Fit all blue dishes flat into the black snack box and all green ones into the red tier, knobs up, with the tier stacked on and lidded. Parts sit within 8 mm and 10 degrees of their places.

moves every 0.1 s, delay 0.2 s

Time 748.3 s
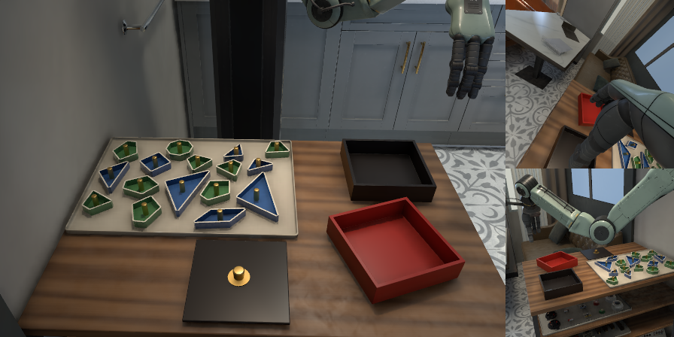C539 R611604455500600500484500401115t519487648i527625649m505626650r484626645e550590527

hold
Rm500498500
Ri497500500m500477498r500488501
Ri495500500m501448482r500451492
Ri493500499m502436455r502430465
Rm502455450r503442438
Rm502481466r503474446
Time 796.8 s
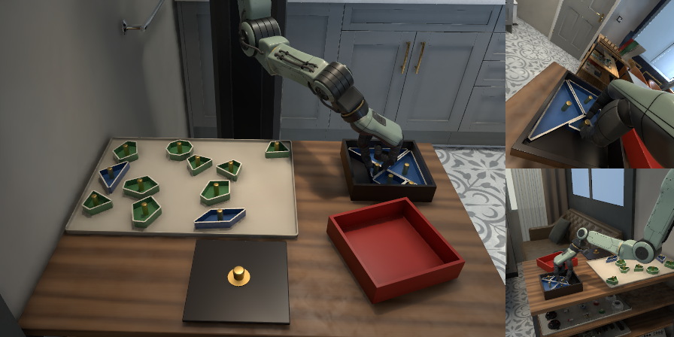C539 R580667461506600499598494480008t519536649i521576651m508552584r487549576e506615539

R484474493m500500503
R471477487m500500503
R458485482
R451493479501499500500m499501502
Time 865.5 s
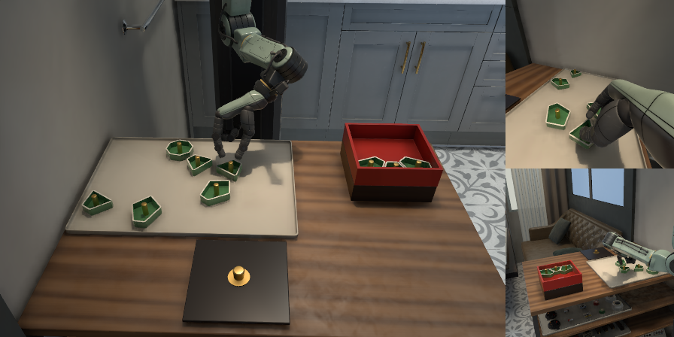C539 R486662466489588454401494512010t520535649i521577650m508552590r487549580e489621571

R500514500
R500512500t500503500i500498500
R500508500t500506500i500495500
R500504500i500495500
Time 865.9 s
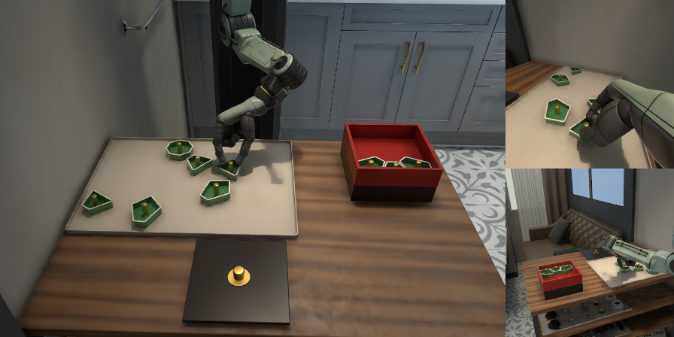C539 R486668466489588454401494512009t520536649i521577650m508552590r487549580e489621571

Rt500506500i500494500
R500501500t500505500i501494500
Rt500501500i501494500
Rt500504498i501496498m500501499
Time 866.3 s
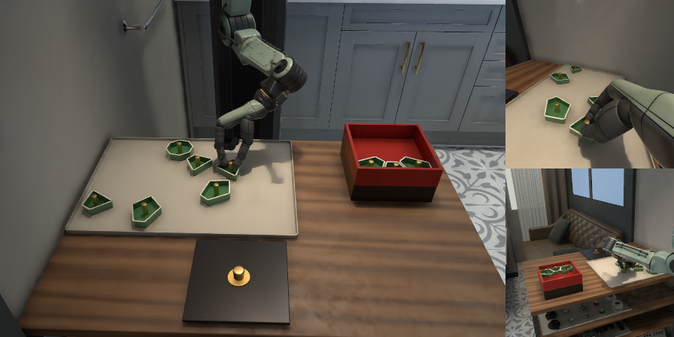C539 R486669466489588454401494512000t520542649i521571651m508552590r487549580e489621571

Rt500508497i501493497m500500497r500500497
Rt501509497i501493497m500499496r500500496
Rm500500496
Rm500500496r500500497
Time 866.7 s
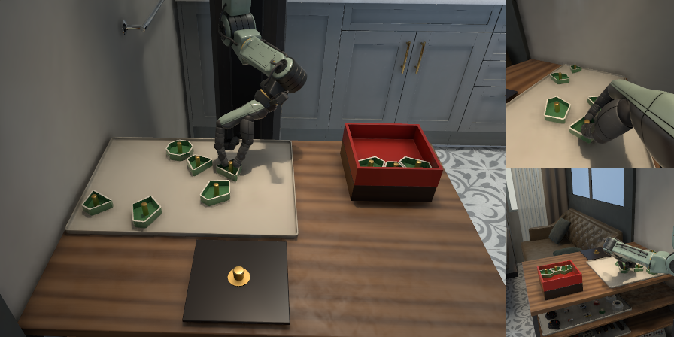C539 R486669466489588454401494512000t520543649i522570650m508552587r487549577e489621571

Rm500500496r500500497
Rm500500496r500500497
R500498500m500500496r500501497
R500492500m500500496r500501497
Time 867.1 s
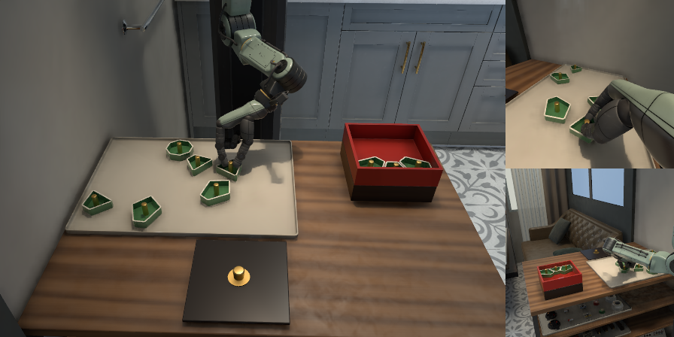C539 R486669466489588454401494512000t520543648i522570650m508552582r487549573e489621571

R501485500
R508480500500496500500m500501497r500501497
R516478499500491500500
R523481500500486500500
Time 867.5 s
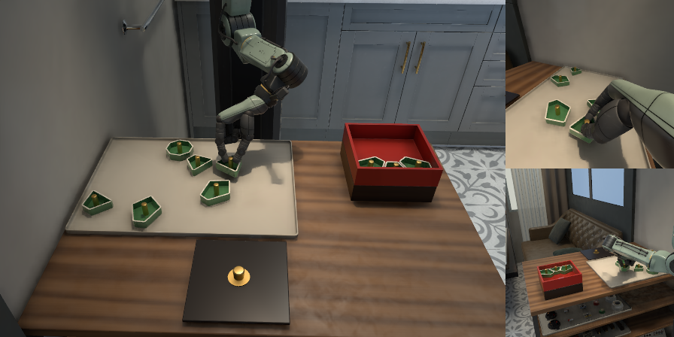C539 R488663466490588454401494509000t520543648i522570650m508553578r487550570e489621571

R529484500500483500500m500501499r500501499
R531487499499482500500
R531489498499482499500
R531490498500481499500
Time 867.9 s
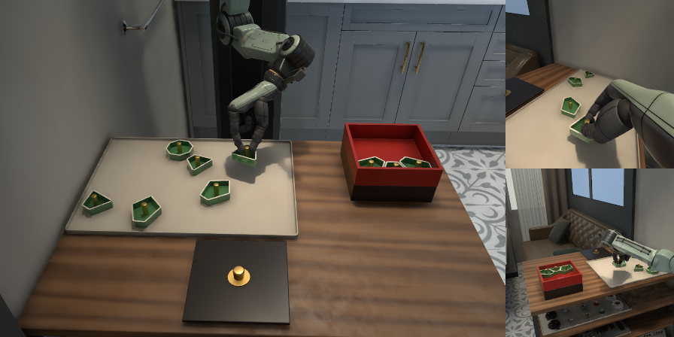C539 R500656466501588453401493486000t520543648i522570650m508554576r487551568e487621574

R532491499500481499500
R532491499500481499500
R531491498500482500500
R531492498500482500500
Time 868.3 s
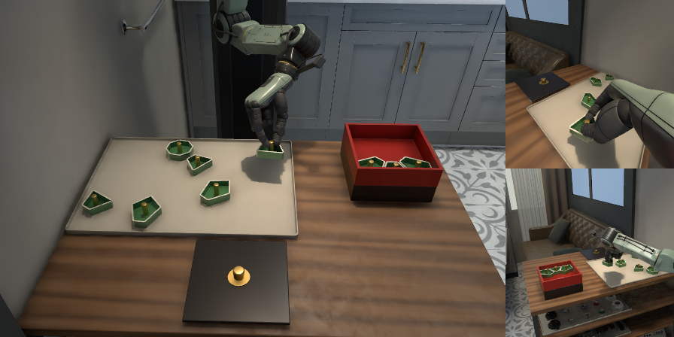C539 R515651465515588455409494458000t520543648i522570650m508554576r487551568e485621576

R531492498500481499500
R531491498499481499500
R531491498499482499500
R531492498500482499500
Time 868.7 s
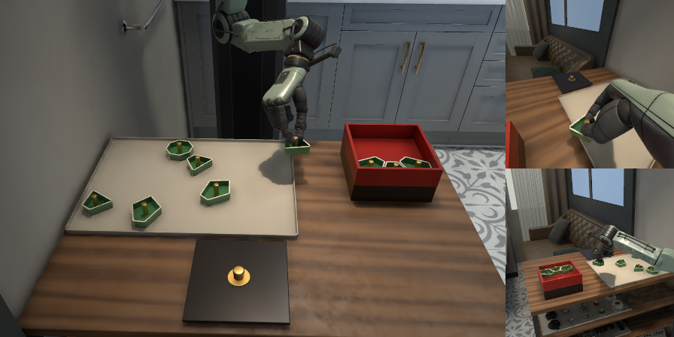C539 R530648464526588461424494435000t520543648i522570650m508554576r487551568e484621576

R532491498500481499500
R532491498500481499500
R532491497500482499500
R531491497500482499500
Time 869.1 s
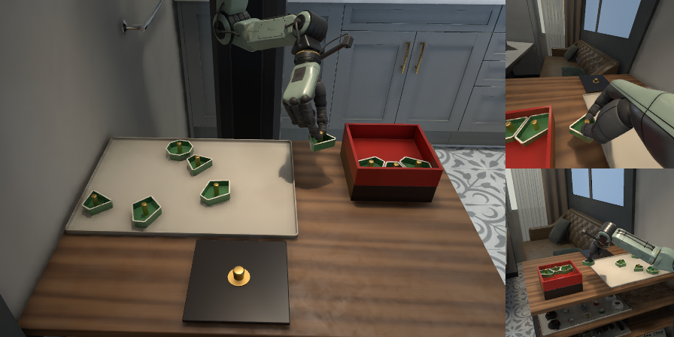C539 R544644464536588470446494416000t520543648i522570650m508554576r487551568e486621574

R531491497500482499500
R532491497500482499500
R532492497500481499500
R532491497500481499500
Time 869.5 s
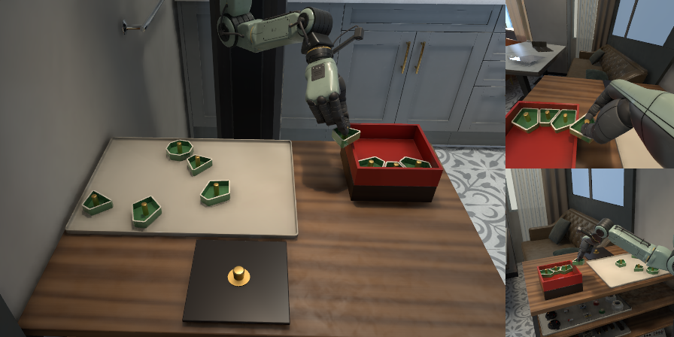C539 R559640463543588481470494405000t520543648i522570650m508554576r487551568e490621569

R532491497500482499500
R532491497500482500500
R532491497500482500500
R532492497500482499500
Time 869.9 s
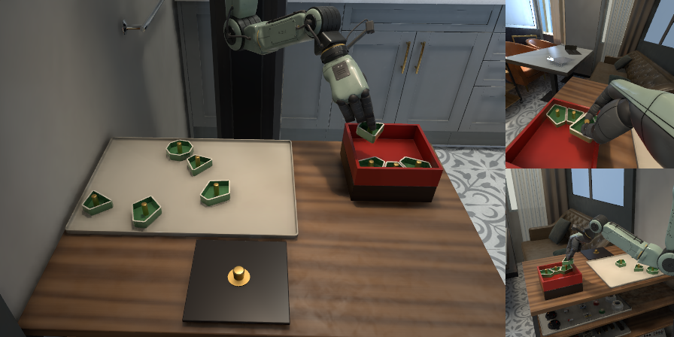C539 R574636463547588494498494400000t520543648i522570650m508554576r487551568e496621561

R533493497501481499500
R533494497501481499500
R532495496500482499500
R531498497500483499500
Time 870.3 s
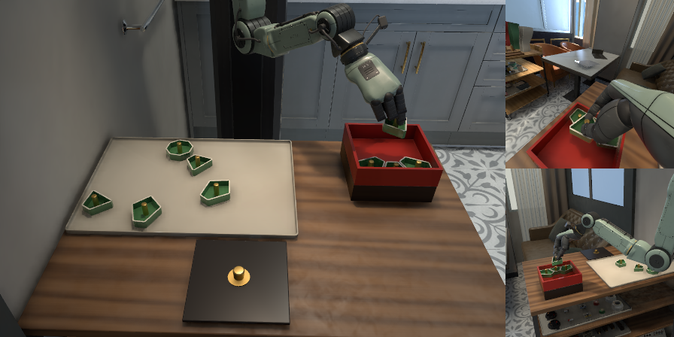C539 R588633462547588508527494404000t520543648i522570650m508554576r487551568e503619551

R528502498500485499500
R518512498500490500500
R508520499500495500500
R502520500
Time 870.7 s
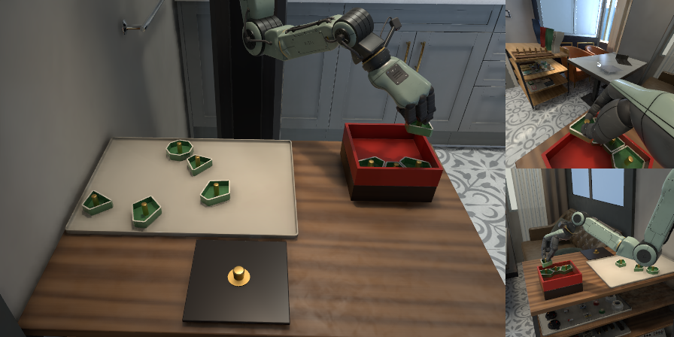C539 R600635461544588517547494412000t520543648i522570650m508554576r487551568e509616542

R500515500
R499508500
hold
hold
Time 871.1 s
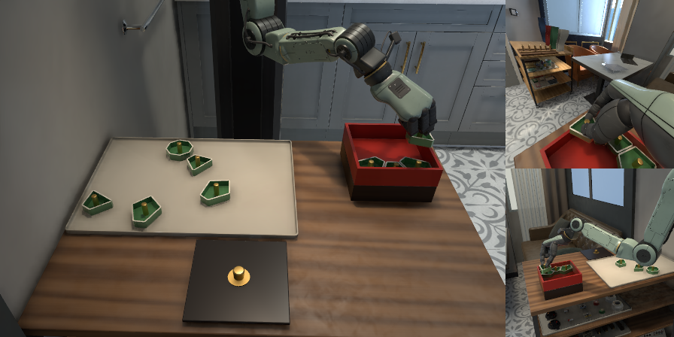C539 R600642461544588518548494413000t520543648i522570650m508554576r487551568e508616543

hold
R499501500502502500500
R499503501502504500500
R499507501501503501500
R500511501
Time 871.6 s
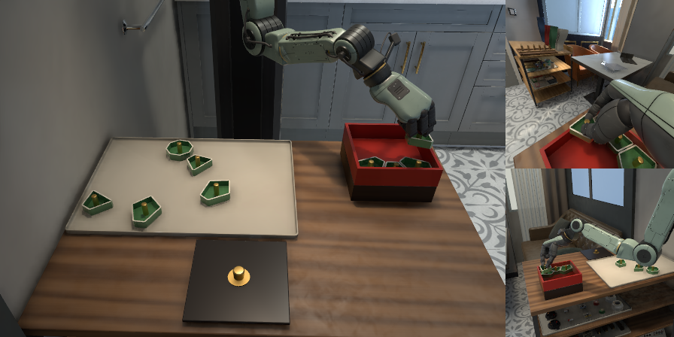C539 R600642461544588518546495412000t520543648i522570650m508554576r487551568e508616544

R502513500
R503514499
R501513499
R500511500
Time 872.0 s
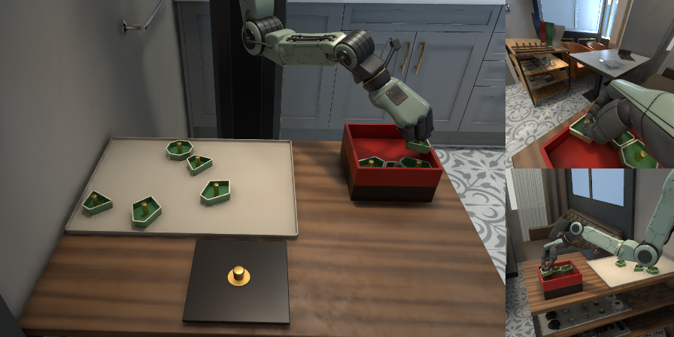C539 R601648462544588518545496411000t520543648i522570650m508554576r487551568e508616544

R500510499
R500509497
R500508497
R500507498t502506498i501494498
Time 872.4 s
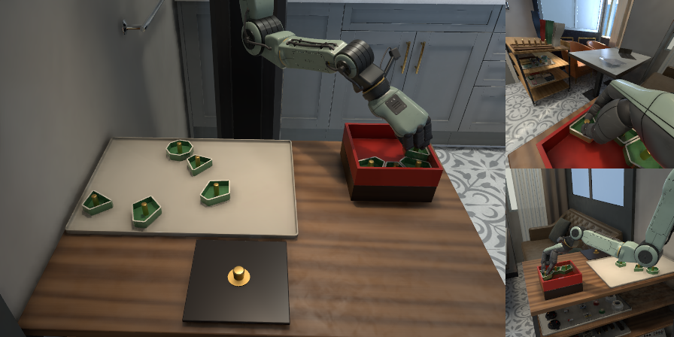C539 R601653461544588518545496411000t520543648i522570650m508554576r487551568e508616544

R500505499t500502500i500498500
R500503500t500499500i500501500
hold
Rt500499500i500501500
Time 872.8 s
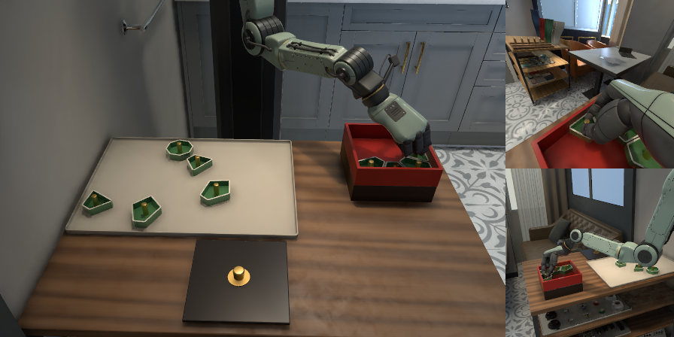C539 R601655460544588518545496411001t520542649i521571651m508554576r487551568e508616544

Rt500499500i500501500
Rt500497500i499503500
Rt500497500i499503500
Rm500500502r500499502
Ri500501500
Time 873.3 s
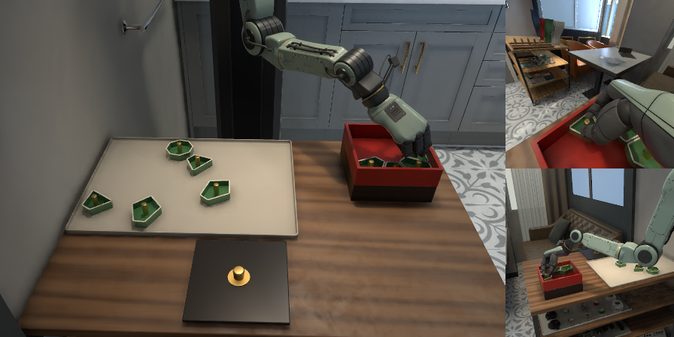C539 R601656461544588518545496411006t519539649i521574650m508554576r487551568e508616544

R500498500
R500492500m500499501r500500501
R499485500t500499500m500499503r500499503
R492477499t500497500i500502500m500498505r500499506
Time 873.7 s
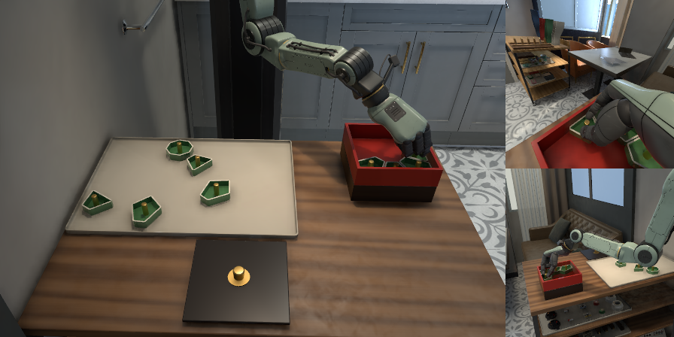C539 R601654461544588518545496411007t519538649i521575650m508554578r487550570e508616544

R483474497m500500503r500499506
R468481495m500498505r500499506
R454491493501498499500m500498505
R448499492
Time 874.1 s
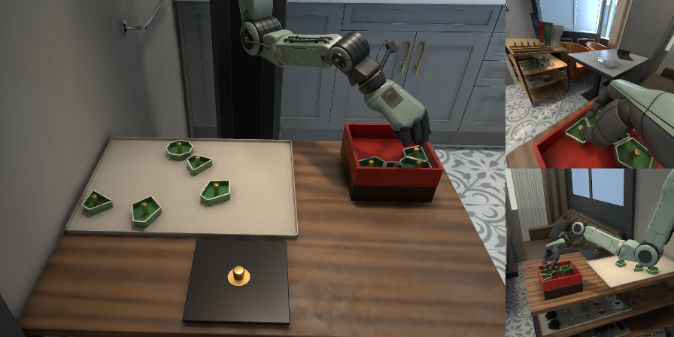C539 R593645459544588517545495411010t519535649i521577650m508552583r487549577e505617545

R447503492500498500500m500500503r500500501
R447505492r500500501
R448506492500498501500m499501502
R447507493m499501501
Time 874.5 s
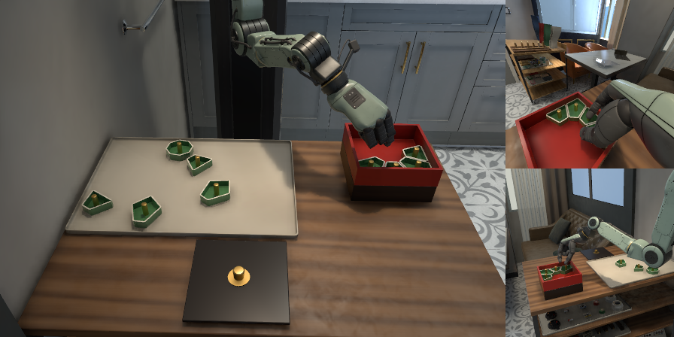C539 R570645456544588518547495412009t519535649i521577650m509550588r487548579e498619548

R447507492500499500500m500501501
R447506492500498500500m500501501
R447506492m500501501
R447506491
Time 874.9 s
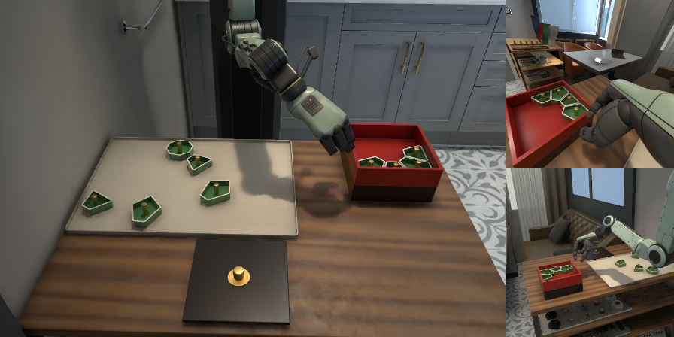C539 R547648453544588519549494413010t519535649i521577650m508552589r487548580e492619549

R447506492500498501500
R448506492
R447506491500498500500
R447506492
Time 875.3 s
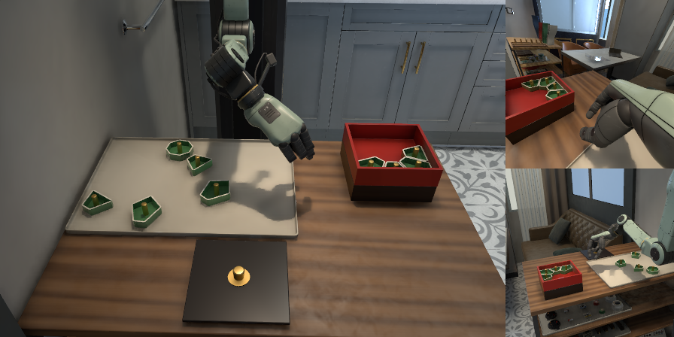C539 R523650449544588520551494414010t519535649i521577650m508552589r487548580e488618546

R447506492500499501500
R448507492500498501500
R449507492
R451509492501499501500
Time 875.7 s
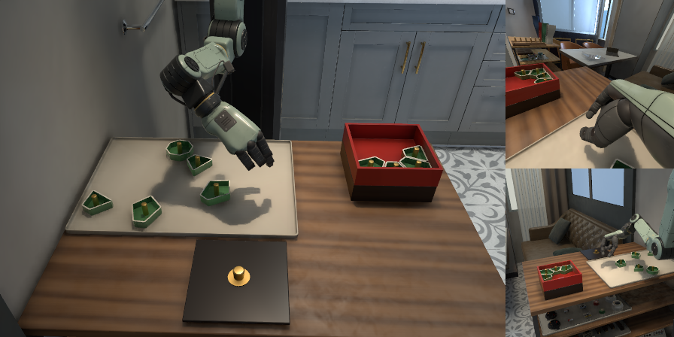C539 R500653446544588520553493415010t519535649i521577650m508552589r487548580e481616539

R456512493500499501500
R465514494500499501500
R475515496500499501500
R486514498
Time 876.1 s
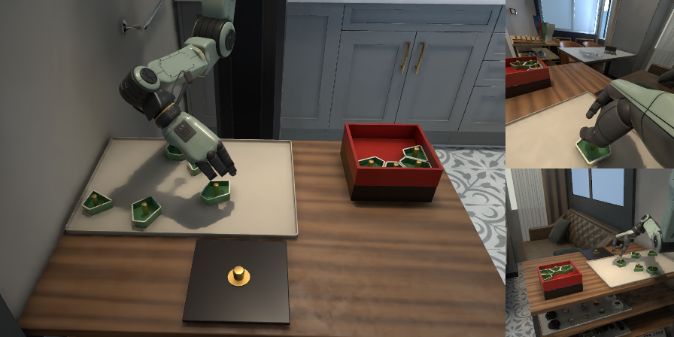C539 R481658443544587521554493416010t519535649i521577650m508552589r487548580e472612531

R495511499
R499507500
hold
hold
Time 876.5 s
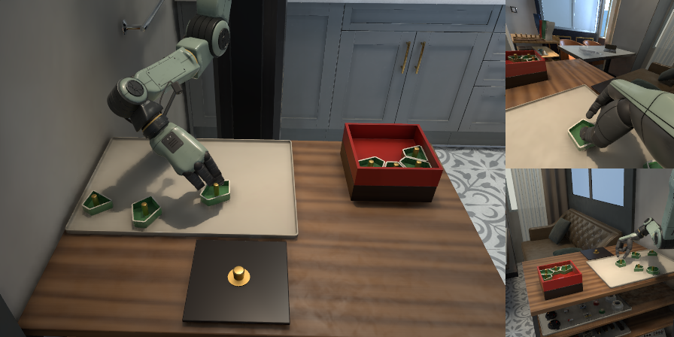C539 R477663442543588521554494416010t519535649i521577650m508552589r487548580e470611529

hold
R501506500
R501512500
R500513500
R499511500t500502500i500497500
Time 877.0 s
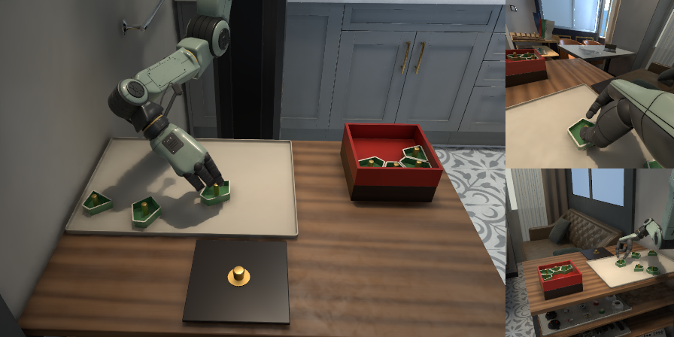C539 R477664442543588521554494416010t519535649i521577650m508552589r487548580e470611530

R500508500t500505500i500494500
R500504500i500494500
R500502500t500505500i501493500
Rt500504500i501493500
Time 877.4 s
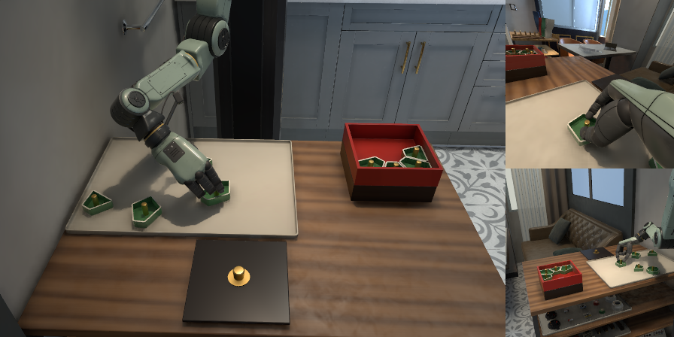C539 R477669442543588521554494416005t519538649i521573651m508552590r487548580e470611529

R500500500t500504500i500497500
Rt500503499i500495498
Rt501507498i502492497m500500497r500500497
R500499500t501507497i502490496m500500496r500500496
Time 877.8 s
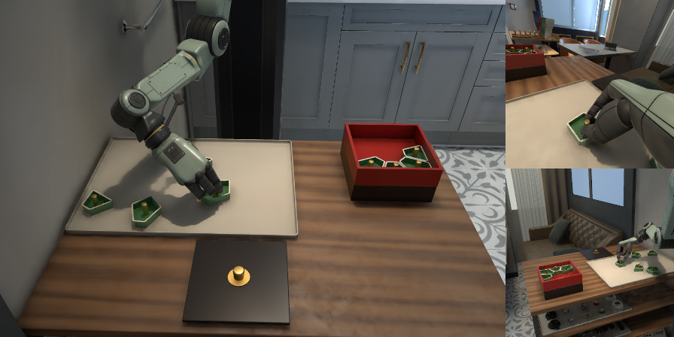C539 R477669442543588521554494416001t519541649i521569651m508552590r487548580e470611529

R500492500t501509497m500500496
R502484501i501491498m500500496r500500497
R511478503t501509498i501492498m500500496r500500497
R523476506m500500496r500500497
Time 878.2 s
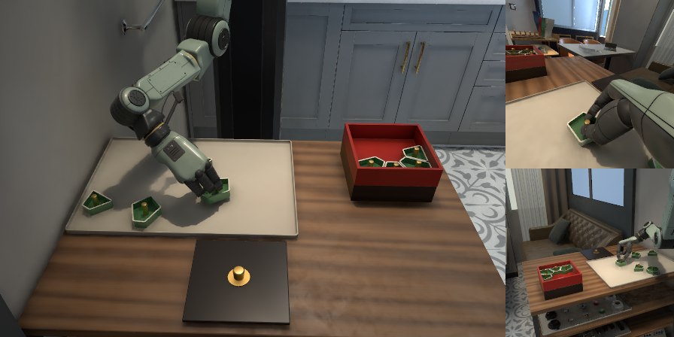C539 R477666442543588521554494416000t519541648i522568650m508552585r487549575e470611530

R536478510i501491497m500500496r500501497
R545482512500501500500m500500496r500501497
R550486513
R551488514m500501497r500501497
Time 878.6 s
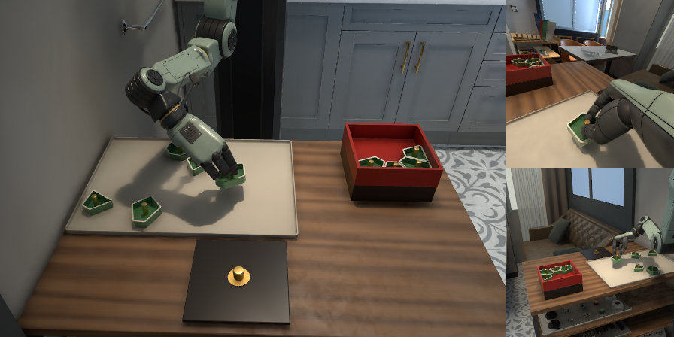C539 R492656446542588521554494416000t519541649i522568651m508553579r487549571e478615537

R550488514501501499500
R550488514
R550489514500501499500m500501499r500502499
R550489514
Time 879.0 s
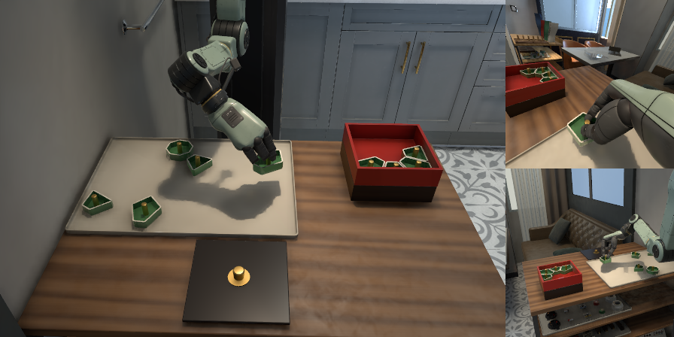C539 R514651452542588521553495415001t519541649i522568651m508554577r487550568e486619547

R550489514500501499500
R550489513
R551488513
R551488514500501499500
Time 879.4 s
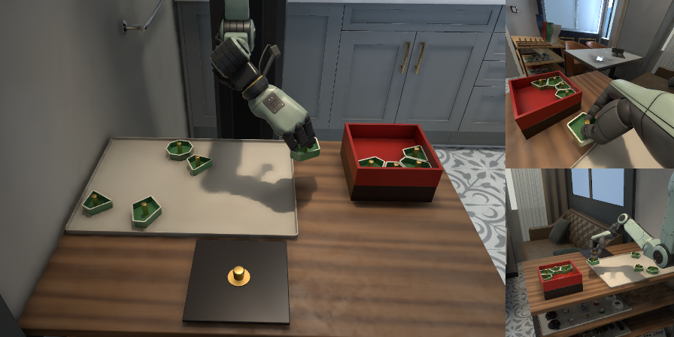C539 R537646458542588520552495414001t519541649i522568651m508554576r487552568e490620553

R550489514
R550489513499501499500
R550488513
R550488513500501499500
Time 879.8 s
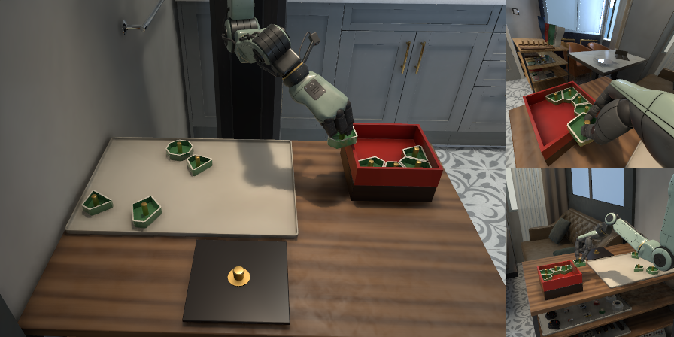C539 R560641464543588519550495414001t519541649i522568651m508554576r487552568e494620556

R550489513
R550490513500501499500
R548494513
R544498512
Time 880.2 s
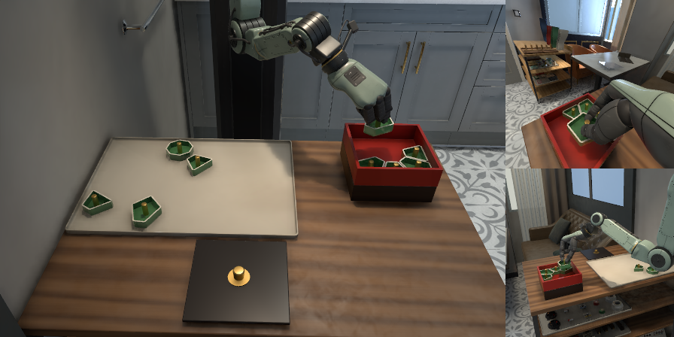C539 R582636470543588519549495413001t519541649i522568651m508554576r487552568e499619553

R533507509500501500500
R520514505
R508515502
R501513500
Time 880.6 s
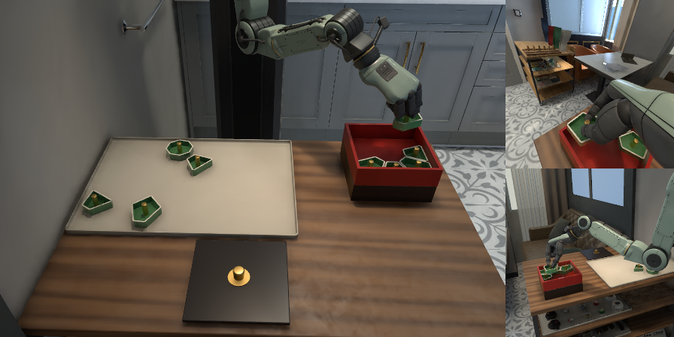C539 R598639474543588519549495413001t519541649i522568651m508554576r487552568e503619552

R499508500
Rt503509498i501492498
hold
hold
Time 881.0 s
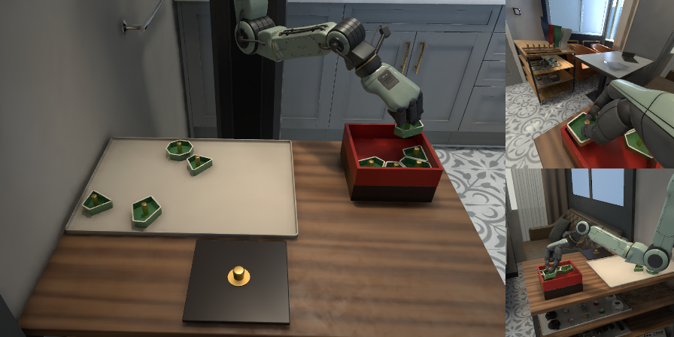C539 R598643474543588519548495413001t519541649i522568651m508554576r487552568e503619553

R499501499501502499500
R499503498502503499500
R499507499
R500510500
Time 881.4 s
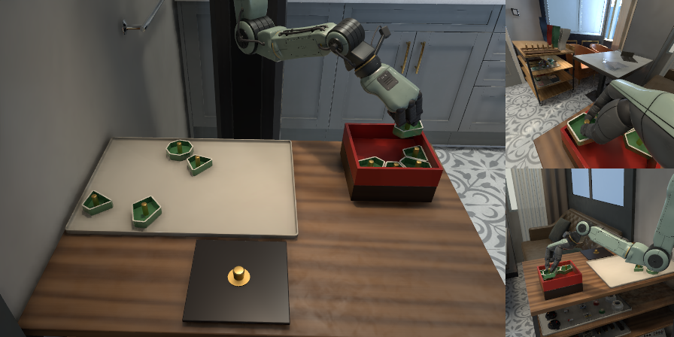C539 R598643474545587519546496411001t520541649i521568651m508554576r487552568e503619553

R500513502
R500513503
R499513502
R500512501
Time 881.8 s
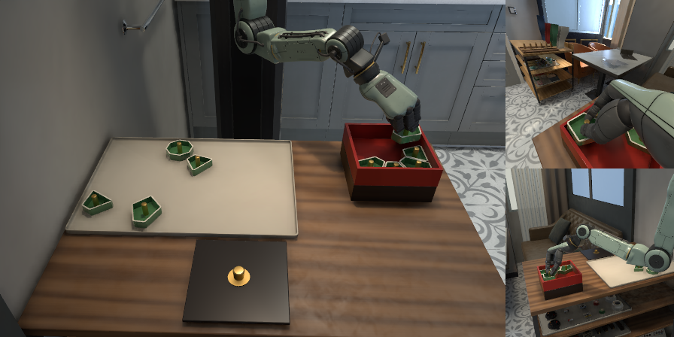C539 R598649475545587519546496411001t520541649i521568651m508554576r487552568e502619554

R502511500
R504509500
R504507500
R502507500t500507498i501493498
